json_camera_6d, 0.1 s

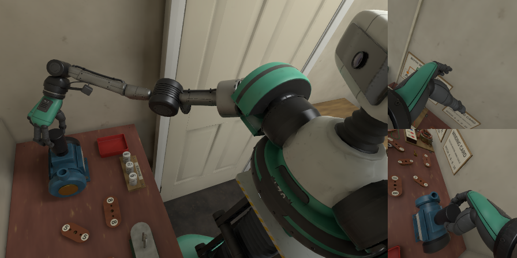R -456 25 721, -18 70 69, -31 63 -71, 43, tips 15 19 124, 24 76 125, 6 76 125, -10 43 56, -22 42 51. L -104 213 108, -93 -14 33, 35 -55 76, 96, tips 15 12 123, 21 -106 124, 4 -106 125, -13 -107 122, -28 -104 102. Base. Camera 1671, 18 -70 -69
{"right": {"position": [-0.456, 0.025, 0.721], "rotation": [0.933, 0.343, -0.107, -0.313, 0.630, -0.711], "gripper": 0.043, "thumb": [0.015, 0.019, 0.124], "index": [0.024, 0.076, 0.125], "middle": [0.006, 0.076, 0.125], "ring": [-0.010, 0.043, 0.056], "little": [-0.022, 0.042, 0.051]}, "left": {"position": [-0.104, 0.213, 0.108], "rotation": [-0.081, -0.821, -0.565, 0.349, -0.554, 0.756], "gripper": 0.096, "thumb": [0.015, 0.012, 0.123], "index": [0.021, -0.106, 0.124], "middle": [0.004, -0.106, 0.125], "ring": [-0.013, -0.107, 0.122], "little": [-0.028, -0.104, 0.102]}, "base": [0.000, 0.000, 0.000]}

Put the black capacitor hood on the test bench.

{"right": {"position": [-0.448, 0.000, 0.696], "rotation": [0.887, 0.418, -0.195, -0.426, 0.582, -0.692], "gripper": 0.028, "thumb": [0.017, 0.044, 0.118], "index": [0.022, 0.063, 0.123], "middle": [0.006, 0.062, 0.121], "ring": [-0.010, 0.043, 0.055], "little": [-0.021, 0.041, 0.051]}, "left": {"position": [-0.103, 0.213, 0.108], "rotation": [-0.081, -0.821, -0.565, 0.349, -0.554, 0.756], "gripper": 0.096, "thumb": [0.015, 0.012, 0.123], "index": [0.021, -0.106, 0.124], "middle": [0.004, -0.106, 0.125], "ring": [-0.013, -0.107, 0.122], "little": [-0.028, -0.104, 0.102]}, "base": [0.000, 0.000, 0.000]}
